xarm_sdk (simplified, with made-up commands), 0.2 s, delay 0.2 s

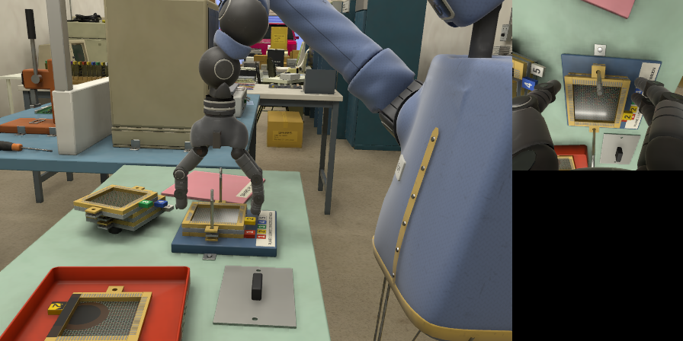R 521 -25 54, 0 0 -100, -100 3 0, 128, tips 0 -76 176, 15 74 178, -15 74 178. Base. Camera 455 829 379, -1 -96 -29, -100 0 3
arm.set_servo_cartesian([521.1, -25.4, 54.2, -179.9, -0.1, -91.7])
arm.set_gripper_position(712)
arm.move_thumb(0.0, -76.0, 176.4)
arm.move_index(15.2, 73.8, 178.1)
arm.move_middle(-15.2, 74.4, 177.6)
base.move(0.0, 0.0, 0.0)

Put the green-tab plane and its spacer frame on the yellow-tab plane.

arm.set_servo_cartesian([520.8, -25.6, 100.2, -179.4, 0.0, -88.7])
arm.set_gripper_position(716)
arm.move_thumb(0.0, -76.3, 176.3)
arm.move_index(15.2, 74.1, 178.0)
arm.move_middle(-15.2, 74.8, 177.6)
base.move(0.0, 0.1, 0.0)
